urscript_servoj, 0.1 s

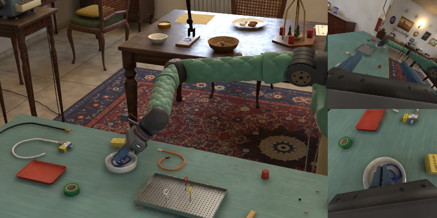R joints -19 82 22 107 38 -85 -100, 662 -837 833, 30 -65 -70, -91 -42 0, 4. L joints 48 22 -21 118 -79 66 -11, 687 -9 1077, -2 -100 -7, -98 0 21, 110. Torso joints 472. Camera 2022 -171 1789, -84 -30 -45, -32 95 -3
servoj([-0.3267, 1.4309, 0.3836, 1.8633, 0.6647, -1.4758, -1.7533]) # right
rq_move(245) # right
servoj([0.8312, 0.3777, -0.3677, 2.0572, -1.3869, 1.1543, -0.1848]) # left
rq_move(0) # left
set_torso([0.472])

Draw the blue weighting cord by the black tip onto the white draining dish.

servoj([-0.3269, 1.4253, 0.3922, 1.8633, 0.6613, -1.4802, -1.7628]) # right
rq_move(203) # right
